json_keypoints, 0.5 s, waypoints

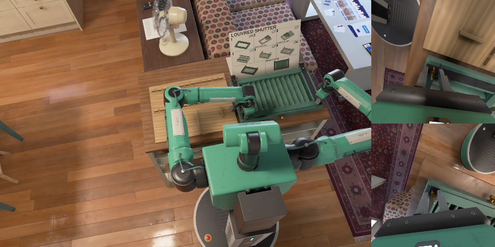R 450 -557 68, 0 4 -100, -53 85 3, 23. L 455 -131 69, 0 -1 -100, 99 15 0, 27. Base. Camera -295 193 1504, 47 1 -88, -16 -98 -10
{"right": {"points": [449.8, -561.3, 188.2, 461.1, -575.1, 67.6, 438.6, -538.7, 68.9]}, "left": {"points": [454.3, -129.8, 189.0, 477.9, -127.1, 69.1, 431.3, -134.3, 69.0]}, "base": [0.0, 0.0, 0.000]}

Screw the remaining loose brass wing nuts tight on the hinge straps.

{"right": {"points": [451.8, -561.1, 188.1, 479.7, -557.5, 67.7, 420.3, -555.6, 68.6]}, "left": {"points": [453.9, -130.8, 189.5, 466.7, -103.7, 69.6, 442.2, -157.9, 69.5]}, "base": [0.0, -0.1, 0.000]}
